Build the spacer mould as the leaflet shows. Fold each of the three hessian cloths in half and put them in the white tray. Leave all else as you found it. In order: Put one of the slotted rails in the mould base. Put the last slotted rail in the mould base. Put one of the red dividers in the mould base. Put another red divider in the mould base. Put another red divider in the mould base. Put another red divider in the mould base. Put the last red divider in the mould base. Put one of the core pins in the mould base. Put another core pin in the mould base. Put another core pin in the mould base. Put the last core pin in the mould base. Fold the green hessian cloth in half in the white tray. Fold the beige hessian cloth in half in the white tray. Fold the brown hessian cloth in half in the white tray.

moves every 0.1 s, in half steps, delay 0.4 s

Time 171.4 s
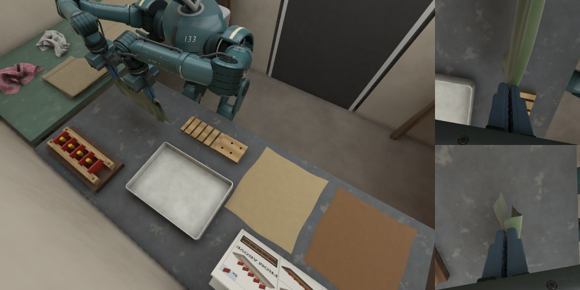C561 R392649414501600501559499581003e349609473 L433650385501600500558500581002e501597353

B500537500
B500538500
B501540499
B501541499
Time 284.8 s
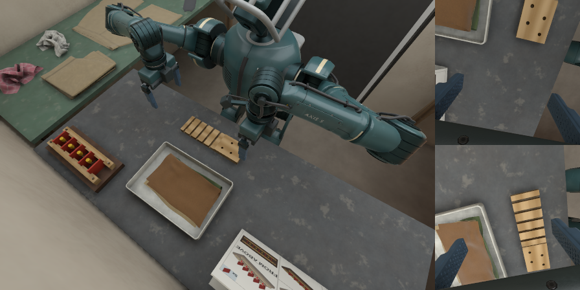C561 R450634375500600499559501581108e410603433 L519634325500600500559500581108e588602306

done
